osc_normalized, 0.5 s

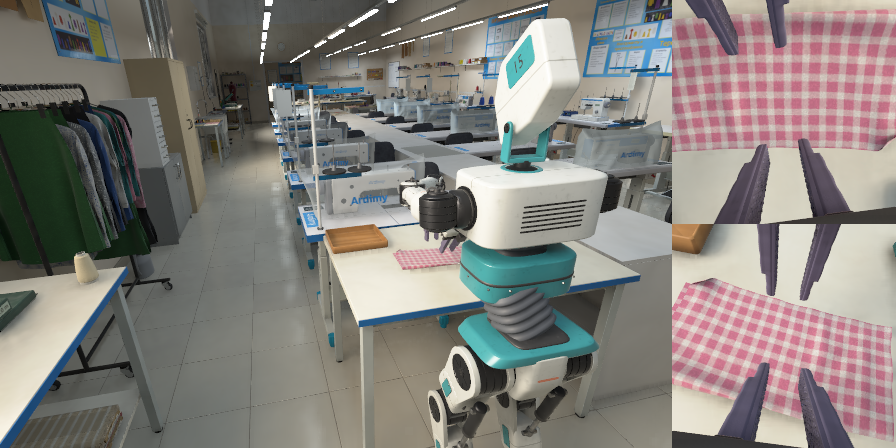R 479 -24 68, 56 -2 -83, 2 -100 3, 34. L 604 -13 68, 8 -4 -100, -1 100 -4, 34. Base. Camera -775 651 743, 91 -16 -37, -19 -98 -5

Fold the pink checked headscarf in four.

[-0.059, 0.064, -0.012, 0.049, -0.016, -0.137, 0.42, -0.001, -0.059, -0.009, 0.055, -0.024, -0.151, 0.42, 0.000, 0.000, 0.000]
